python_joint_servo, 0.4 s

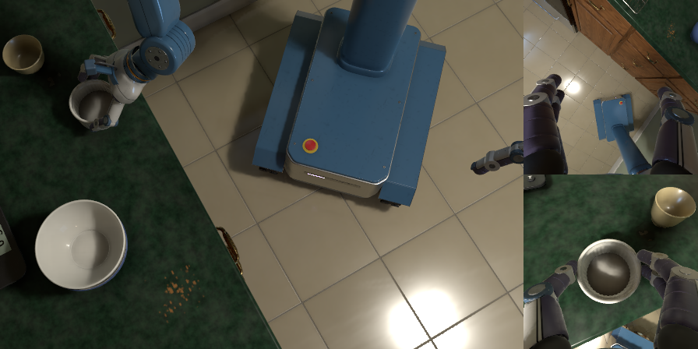R joints 145 38 120 64 60 44, 498 -495 50, 26 -66 -71, -89 -45 9, 81, tips 0 -53 146, 12 43 146, -12 47 146. L joints 172 7 94 9 -58 76, 570 212 341, 34 -24 -91, -18 -97 19, 126, tips 0 75 145, 12 -74 147, -12 -74 147. Torso joints 739. Camera 850 -66 1068, -28 -8 -96, -27 96 0
right.servo_j([2.527, 0.665, 2.100, 1.110, 1.044, 0.769])
right.gripper.move(0.081)
right.move_thumb(0.000, -0.053, 0.146)
right.move_index(0.012, 0.043, 0.146)
right.move_middle(-0.012, 0.047, 0.146)
left.servo_j([2.997, 0.130, 1.634, 0.152, -1.004, 1.324])
left.gripper.move(0.126)
left.move_thumb(0.000, 0.075, 0.145)
left.move_index(0.012, -0.074, 0.147)
left.move_middle(-0.012, -0.074, 0.147)
torso.move(0.739)

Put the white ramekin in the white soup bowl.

right.servo_j([2.526, 0.663, 2.100, 1.111, 1.044, 0.770])
right.gripper.move(0.057)
right.move_thumb(0.000, -0.034, 0.145)
right.move_index(0.012, 0.028, 0.145)
right.move_middle(-0.012, 0.026, 0.144)
